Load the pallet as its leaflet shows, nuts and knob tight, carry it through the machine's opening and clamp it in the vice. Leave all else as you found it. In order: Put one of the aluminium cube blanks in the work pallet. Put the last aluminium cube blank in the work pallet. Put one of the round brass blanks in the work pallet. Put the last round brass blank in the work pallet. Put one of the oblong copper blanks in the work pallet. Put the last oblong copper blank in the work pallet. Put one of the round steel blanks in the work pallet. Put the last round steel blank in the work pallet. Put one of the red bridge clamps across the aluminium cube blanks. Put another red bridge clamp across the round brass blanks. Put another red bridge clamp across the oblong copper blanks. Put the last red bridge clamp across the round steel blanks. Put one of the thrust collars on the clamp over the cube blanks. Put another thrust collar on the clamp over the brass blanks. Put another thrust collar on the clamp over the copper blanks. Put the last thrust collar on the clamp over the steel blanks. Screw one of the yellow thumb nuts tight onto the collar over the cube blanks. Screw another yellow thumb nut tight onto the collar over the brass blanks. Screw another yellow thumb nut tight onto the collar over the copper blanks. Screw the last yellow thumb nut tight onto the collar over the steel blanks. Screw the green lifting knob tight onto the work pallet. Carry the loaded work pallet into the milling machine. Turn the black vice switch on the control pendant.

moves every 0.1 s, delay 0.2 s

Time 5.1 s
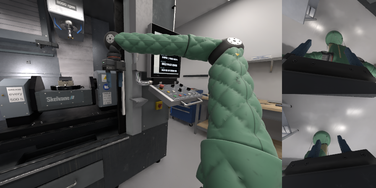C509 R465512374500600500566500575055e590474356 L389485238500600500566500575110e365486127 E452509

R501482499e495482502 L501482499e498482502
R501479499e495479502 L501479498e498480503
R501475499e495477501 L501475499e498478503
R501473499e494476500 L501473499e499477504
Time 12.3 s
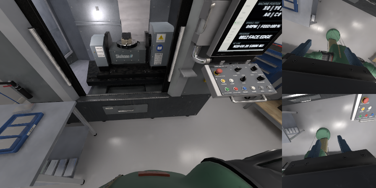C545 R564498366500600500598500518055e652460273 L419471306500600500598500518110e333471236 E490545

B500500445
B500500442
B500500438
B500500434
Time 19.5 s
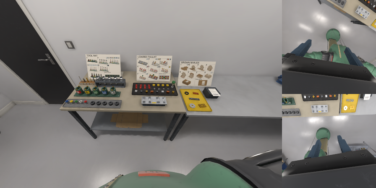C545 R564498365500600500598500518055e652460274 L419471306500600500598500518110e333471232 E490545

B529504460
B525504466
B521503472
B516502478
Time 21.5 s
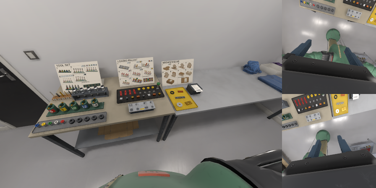C545 R568499368499600508598500521055e655462273 L419471306500600500598500518110e332472233 E490545

R516500509508495501500e509509495 L500499498
R518501510510495500500e511511494
R519500510511495500500e512512493
R520500510512494500500e513513493
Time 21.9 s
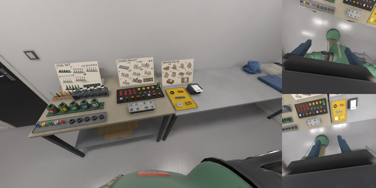C545 R574500372497598517596498527055e658466270 L419471306500600500598500518110e332472233 E490545

R521500512513493499500e514515492
R521500513513492499500e514517493
R521500513514491498500e514518493
R521499514515491497500e515520492
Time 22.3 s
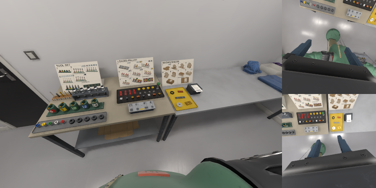C545 R582500378495594535593492535055e665473265 L419471306500600500598500518110e332472233 E490545

R521499514516491496500e516523493
R520498514517490496500e516525494
R518497514518489495500e516526494
R517497514518488494500e515527495
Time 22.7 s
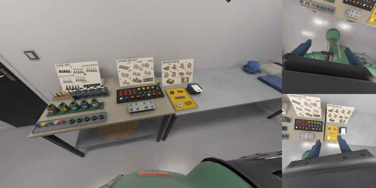C545 R593501386491582556586477546055e675486259 L419471306500600500598500518110e332472233 E490545

R514496514519488492500e515529497
R511495513520488491500e515531499
R508494513520487490500e514532500
R504493512521487489500e513533502
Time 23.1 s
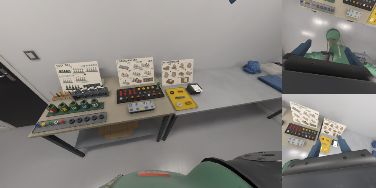C545 R599500393487565575573455551055e682500257 L419471306500600500598500518110e332472233 E490545

R500492510522487489500e512535504
R496491508523486488500e511537507
R492490506523487486500e510537509
R487488504525487485500e508537512
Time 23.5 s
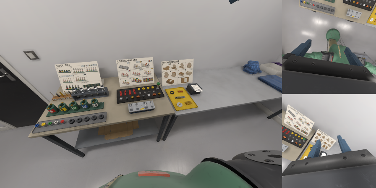C545 R600497398479541589553428546055e688516258 L419471306500600500598500518110e332472233 E490545

R482487502525487485500
R477487501526487484500
R473488499528487483500e502540523
R470488498529488483500e501541526
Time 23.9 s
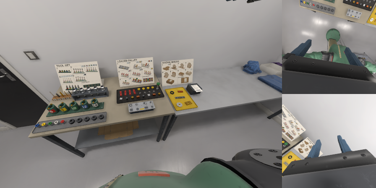C545 R593492400467512594526406522055e690532263 L419472306500600500598500518110e332472233 E490545

R467491497530489482500e499542531
R465496498530490482500e496540533
R461501497530489481500e494540535
R458508497529489481500e492535535 Le500499503
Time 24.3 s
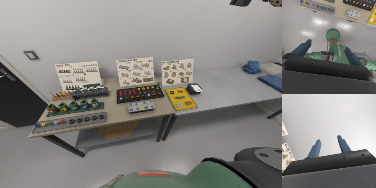C545 R579489400451483585499402480055e690547273 L419471306500600500598500518110e332472233 E490545

R455514495530489481500e490532536
R448518490531489480500e488529537
R442525487531488479500
R442529484529487479500
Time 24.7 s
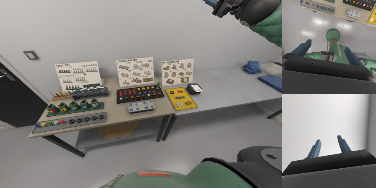C545 R561494398432467565480422440055e687559286 L419471306500600500598500518110e332472233 E490545

R443534481528487480500
R442538476528486479500e484515535
R444543475527486479500e481512536
R445547473527485479500e482508535
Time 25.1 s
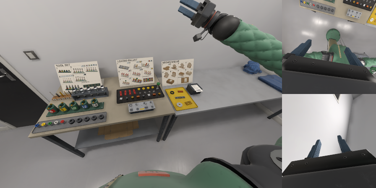C545 R539507392414468539476458413055e682565297 L419471306500600500598500518110e332472233 E490545

R448551471527484479500e480505535
R451556470527483479500e479504535
R456558472527483479500e479501534
R461561473526483478500e476499535
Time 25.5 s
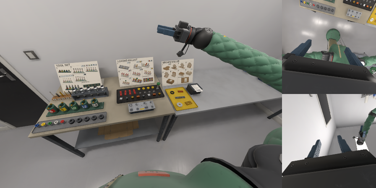C545 R513532379401490504495508400055e673569314 L419471306500600500598500518110e332472232 E490545

R467562474525482478500e477498533
R473562475524481479500e475496533
R480559479523482480500e477492530
R486560482523482480500e477493528
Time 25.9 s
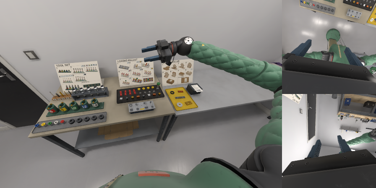C545 R500556369403519483523539411055e666568323 L419471306500600500598500518110e332472232 E490545

R492557486522482480500e477492527
R496553490520483480500e477490526
R500551493520483480500e477489525
R505546497519484481500e478489522
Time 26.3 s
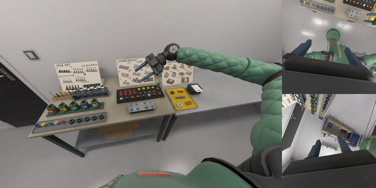C545 R495581362420553471558553438055e658564334 L419471305500600500598500518110e333471232 E490545

R508543500517485482500e480488520
R510538502516485482500e479487520
R513533504515486483500e481489517
R513528506514487484500e481490516
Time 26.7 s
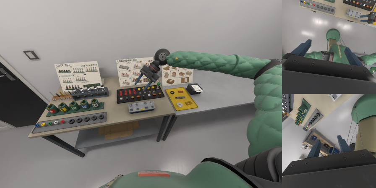C545 R498604362449582473585545473055e648558344 L419471305500600500598500518110e333471232 E490545

R514524508513488485500e481490515
R514521508511489486500e484490513
R514517509510490487500e484490512
R513514509510491488500e485489511
